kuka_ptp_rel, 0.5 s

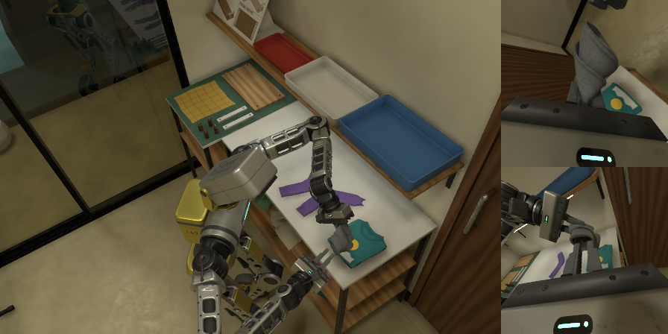R joints 109 74 -117 136 142 0 140, 399 -85 1093, 47 86 -17, 83 -50 -26, 12. L joints 100 35 -87 118 -109 65 -25, 455 6 1066, 50 -42 -76, -72 27 -63, 13. Torso joints 400. Base. Camera 439 -756 2331, -23 61 -76, 97 24 -11

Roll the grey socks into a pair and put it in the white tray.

R: PTP_REL {A1 0.05, A2 -0.03, A3 -0.05, A4 0.00, A5 0.01, A6 0.03, A7 0.01}
L: GRIP(7.2)
SET_base({forward 0.0, left 0.0, turn_left 2.39})
